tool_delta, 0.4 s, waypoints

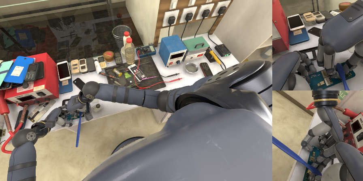R -289 644 207, -6 100 -1, -99 -6 -15, 7, tips 17 36 124, 23 58 125, 6 58 125, -10 43 56, -22 42 51. L -338 664 192, 45 88 14, 29 0 -96, 22, tips 17 -21 107, 17 -71 107, 6 -44 67, -10 -41 60, -22 -40 54. Base. Head -35 62. Camera 662, 0 89 46, 100 0 0

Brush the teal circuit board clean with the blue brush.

R500500502500500499493t500515495i499491496m500494497r500500500l501499500 L499500501499500501485t500490497i501510497m500499497r500499497l500499498 B500500500
